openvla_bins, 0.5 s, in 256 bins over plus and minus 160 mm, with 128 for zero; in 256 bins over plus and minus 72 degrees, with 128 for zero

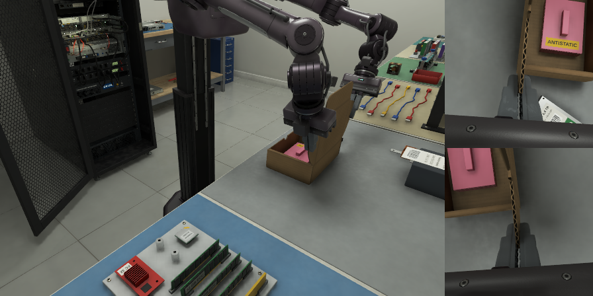R 223 -6 760, 24 67 70, 74 34 -58, 2. L 408 -109 957, -33 94 5, -80 -31 52, 2. Base. Camera 520, 0 -87 -50

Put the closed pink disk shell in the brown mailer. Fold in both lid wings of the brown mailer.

120 122 137 128 156 144 7 117 124 133 128 100 112 8 128 128 128
